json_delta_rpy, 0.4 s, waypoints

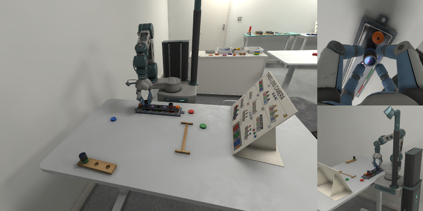R 328 -134 77, 0 0 -100, -93 37 0, 40, tips 0 -29 157, 29 0 158, 0 30 158, -29 0 157. Base. Camera 1165 189 568, -82 -23 -52, -23 97 -7

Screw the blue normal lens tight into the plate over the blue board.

{"arm": {"position": {"x": 0.0, "y": -0.1, "z": -1.6}, "rotation": {"roll": 0.0, "pitch": 0.0, "yaw": -7.2}, "grip": 0.17, "thumb": {"thumb_x": 0.0, "thumb_y": 6.9, "thumb_z": 0.4}, "index": {"index_x": -7.1, "index_y": 0.0, "index_z": 0.1}, "middle": {"middle_x": 0.0, "middle_y": -5.0, "middle_z": 0.0}, "ring": {"ring_x": 4.0, "ring_y": 0.0, "ring_z": 0.0}}}
